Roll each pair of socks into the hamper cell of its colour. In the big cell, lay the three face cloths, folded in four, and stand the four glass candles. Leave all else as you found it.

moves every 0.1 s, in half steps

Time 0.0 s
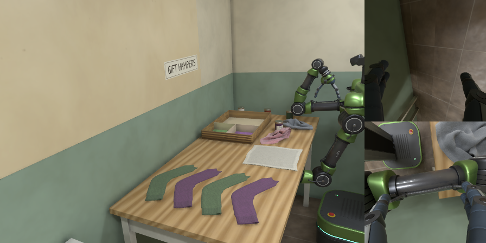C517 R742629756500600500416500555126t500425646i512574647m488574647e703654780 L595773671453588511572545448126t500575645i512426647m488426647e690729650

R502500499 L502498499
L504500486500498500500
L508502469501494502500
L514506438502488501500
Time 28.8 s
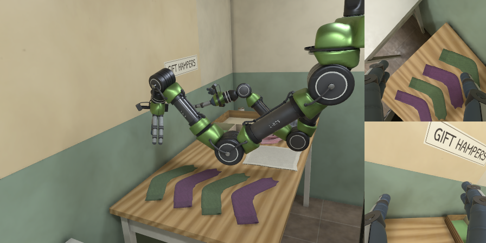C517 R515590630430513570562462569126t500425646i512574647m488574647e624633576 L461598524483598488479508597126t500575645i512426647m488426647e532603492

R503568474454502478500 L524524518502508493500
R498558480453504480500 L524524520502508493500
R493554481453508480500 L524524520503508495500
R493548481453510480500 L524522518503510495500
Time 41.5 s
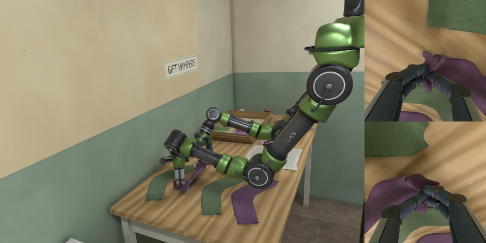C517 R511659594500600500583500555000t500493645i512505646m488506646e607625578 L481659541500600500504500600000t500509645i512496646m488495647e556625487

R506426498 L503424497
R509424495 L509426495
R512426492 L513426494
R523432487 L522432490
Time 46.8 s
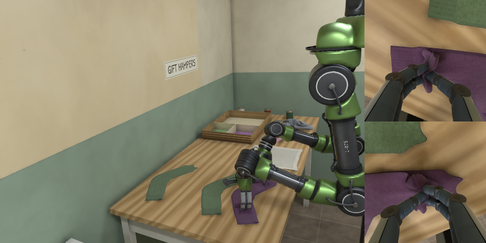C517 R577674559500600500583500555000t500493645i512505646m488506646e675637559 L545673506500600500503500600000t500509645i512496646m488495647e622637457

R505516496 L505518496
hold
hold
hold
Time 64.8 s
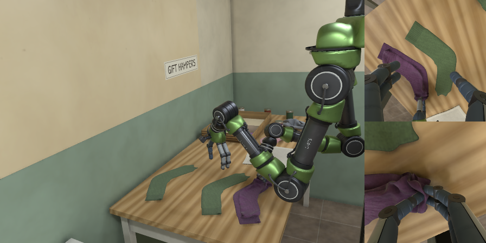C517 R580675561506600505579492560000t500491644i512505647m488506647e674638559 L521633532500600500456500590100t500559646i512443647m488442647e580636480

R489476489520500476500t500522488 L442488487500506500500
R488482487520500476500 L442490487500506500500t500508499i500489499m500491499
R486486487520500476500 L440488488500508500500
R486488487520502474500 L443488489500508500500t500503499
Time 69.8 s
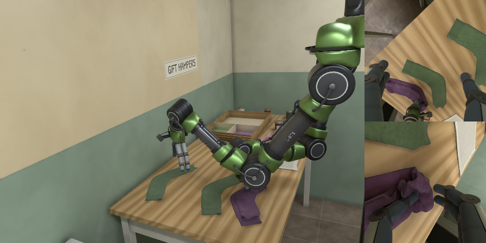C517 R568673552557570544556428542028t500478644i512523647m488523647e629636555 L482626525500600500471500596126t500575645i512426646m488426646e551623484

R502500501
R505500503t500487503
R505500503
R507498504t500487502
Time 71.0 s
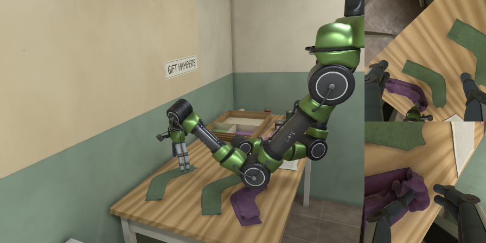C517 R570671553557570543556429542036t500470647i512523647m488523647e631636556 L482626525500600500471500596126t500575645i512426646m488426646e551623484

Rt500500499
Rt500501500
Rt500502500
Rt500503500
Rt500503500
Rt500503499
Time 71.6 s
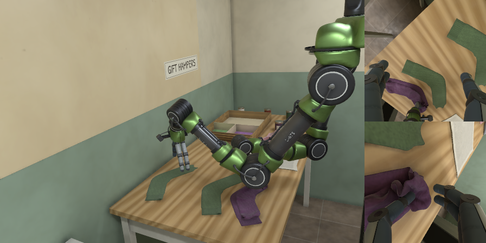C517 R570671553557570544556428542033t500473646i512523647m488523647e631636556 L482626525500600500471500596126t500575645i512426646m488426646e551623484

Rt500503499
hold
hold
hold
R499490498497500503500t500497500i500503500m500503500
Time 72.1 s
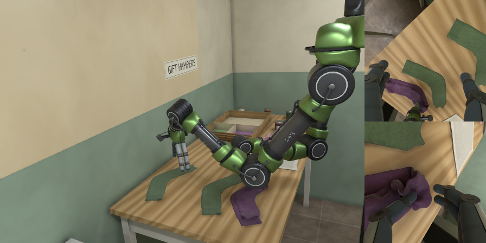C517 R570671553557570544556428542030t500476645i512523647m488523647e631636556 L482626525500600500471500596126t500575645i512426646m488426646e551623484

R497480497492500508500t500489500i500511500m500511500
R497468497486500518500t500485500i500515500m500515500
R499462498482500524500
R502464501477500529500t500494500
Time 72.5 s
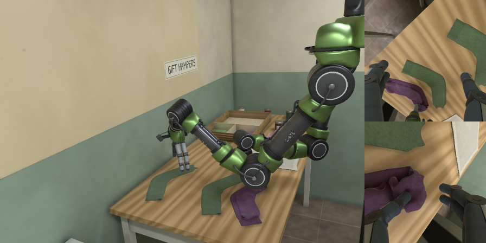C517 R569668553551576539561435546055t500463646i512536647m488536647e633637557 L482626525500600500471500596126t500575645i512426646m488426646e551623484

R507466504476500532500
R510470506474500532500i500501500
R513474509474500532500
R515482510474500532500
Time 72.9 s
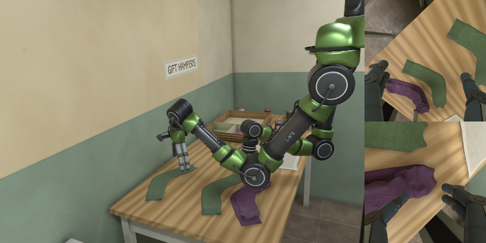C517 R570663553537589528571454554060t500461646i512538647m488538647e641639559 L482626525500600500471500596126t500575645i512426646m488426646e551623484

R518490512474500534500
R520496513474500534500
R521502515474500534500
R523506514474502532500
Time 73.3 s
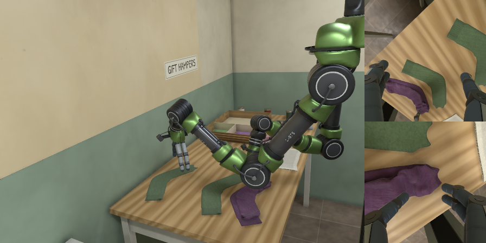C517 R572662555519597514577476559060t500461646i512538647m488538647e654640562 L482626525500600500471500596126t500575645i512426646m488426646e551623484

R521508515476502532500
R520506513479500529500
R515506510484500523500
R510502506
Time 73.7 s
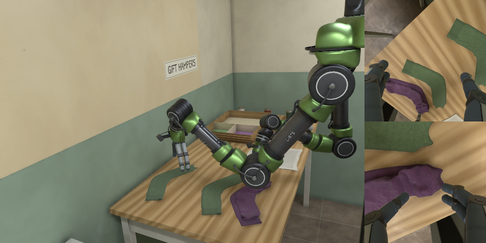C517 R575664557503600502580496560060t500461646i512538647m488538647e667639561 L482626525500600500471500596126t500575645i512426646m488426646e551623484

hold
hold
hold
hold
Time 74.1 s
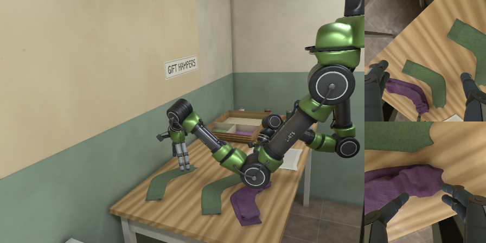C517 R575664557500600500580500560060t500461646i512538647m488538647e669639560 L482626525500600500471500596126t500575645i512426646m488426646e551623484

R504504501t500501500i500499500m500499500 L493488498499500496500
R505508503500498500500t500504499i500497499m500497499 L482476495500498492500
R503514503t500501500i500499500m500499500 L466460491500496485500
R504518505500496500500t500504500i500497500m500497500 L453446488498494480500
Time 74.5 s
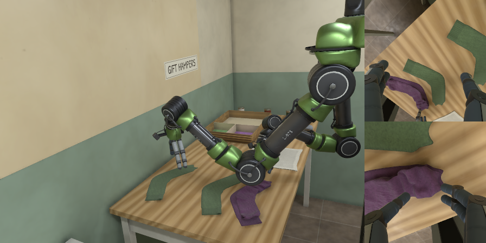C517 R575665558500600500579500561056t500463645i512536646m488537647e670638560 L479622524505600500469502595126t500575645i512426646m488426646e547620485

R504522505500494500500t500499500i500499500m500499500 L445438488498494478500
R504524505501494502500 L442434487497494476500
R504524505501494502500i500501500 L442434485497494476500
R504524505500494500500i500501500m500501500 L442432485499492475500
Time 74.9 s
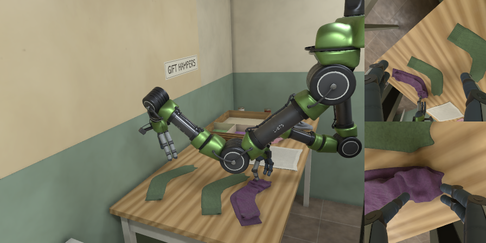C517 R575669558500600500577500564056t500463645i512536646m488535647e671638560 L469613522519598499467508594126t500575645i512426646m488426646e534608486

R504524505500494500500 L442432485499492475500
R504524505 L442432485499492475500
R503524503 L442434487497494476500
R503524503500498500500 L442434487497494476500
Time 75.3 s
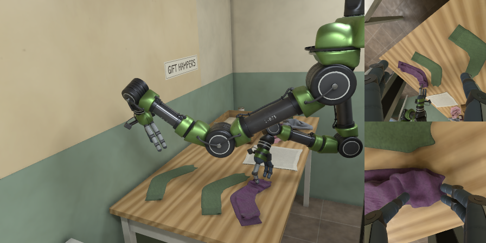C517 R576673559500600500576500565056t500463645i512536646m488536647e672638559 L460602520533594499465514593126t500575645i512426646m488426646e522592486

R502526501 L440432488497494476500
R502524501 L442434487498492478500
R502520499 L451442489498494480500
R502516499 L464456489500494484500
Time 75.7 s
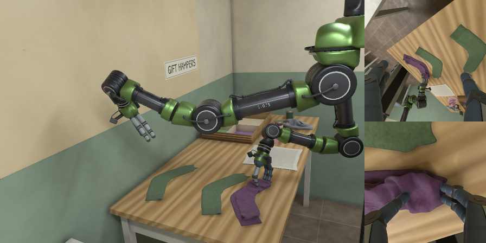C517 R576677559500600500575500566056t500463645i512536646m488536647e673638559 L451592518545589499464520591126t500575645i512426646m488426646e513570485

L481472493
R504506501 L493484496
R502506501500500500500t500500501
hold
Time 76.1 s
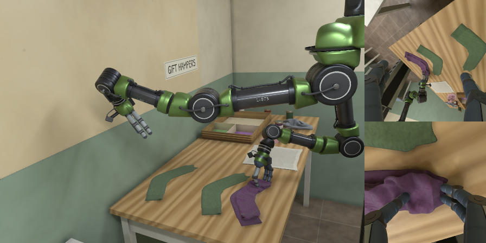C517 R576677559499600500575501566056t500463645i512536646m488536646e673638559 L449590518548588499463521591126t500575645i512426646m488426646e510560485

hold
hold
R502506499t500504500i500496500m500496500
R499506498t500505500i500495500m500495500
R499506496
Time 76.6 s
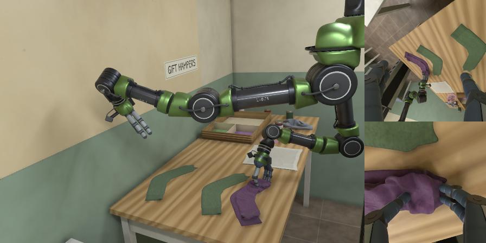C517 R575677559499600500575501566051t500465645i512533646m488534646e673638559 L449590518548588499463521591126t500575645i512426646m488426646e510560485

R497506497t500505500i500495500m500495500
R497506497t500505500i500495500m500495500
R496506495i500495500m500495500
R496506495t500504500i500495500m500495500
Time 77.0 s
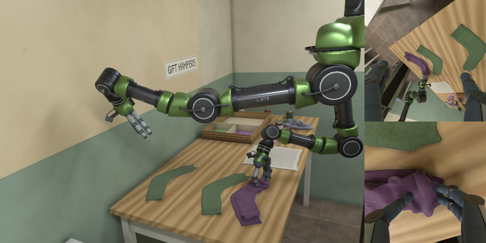C517 R574677558499600500575501566041t500470645i512528646m488529646e673638559 L449590518548588499463521591126t500575645i512426646m488426646e510560485

Rt500504500i500495500m500495500
R497504497t500504500i500495500m500495500
R497504497t500504501i500495500m500495500
R496504495i500495500m500495500
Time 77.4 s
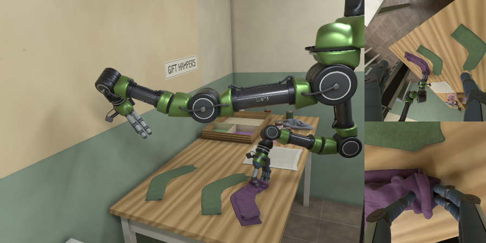C517 R573677557499600500575501566031t500474645i512522646m488523646e672638560 L449590518548588499463521591126t500575645i512426646m488426646e510560485

R496506495t500504500i500495500m500495500
R496506495t500504500i500495500m500495500
Rt500504500i500495500m500495500
R499504496t500503501i500495500m500495500
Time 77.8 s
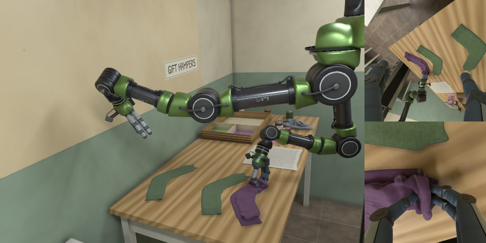C517 R572677556499600500575501566021t500479645i512517647m488518646e671638560 L449590518548588499463521591126t500575645i512426646m488426646e510560485

R497504497t500503501i500495500m500495500
R496506495t500503501i500495500m500495500
R496506495t500504500i500495500m500495500
R496506495t500504500i500495500m500495500
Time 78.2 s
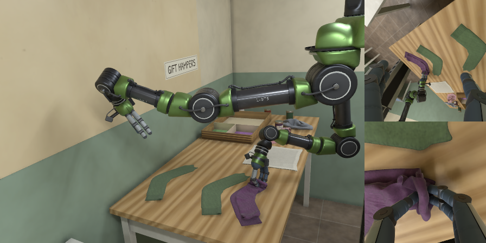C517 R571677555499600500575501566011t500484645i512511647m488512647e670638560 L449590518548588499463521591126t500575645i512426646m488426646e510560485

Rt500503501i500495500m500495500
R499506498t500503501i500495500m500495500
Rt500503501i500494500m500495500
Rt500504501i500494500m500494500
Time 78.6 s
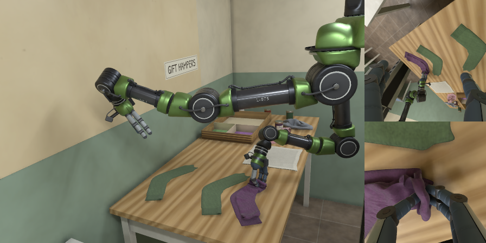C517 R571677555499600500575501566004t500487646i512508648m488509647e669639561 L449590518548588499463521591126t500575645i512426646m488426646e510560485

Rt500499500i500493499m500493499
Ri500496499m500492499
Rt500507498i500492497m500493497
Rt500516494i500486494m500488494
Rt500525488i500480489m500482490
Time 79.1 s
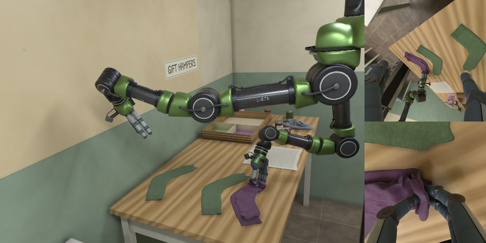C517 R571677555499600500575501566002t500487646i512506648m488506647e669639561 L449590518548588499463521591126t500575645i512426646m488426646e510560485

Rt500526486i500479488m500480489
R504506501
Rt500525487
R504504501
R504494499500500500500
R502480499
R499458496498498501500
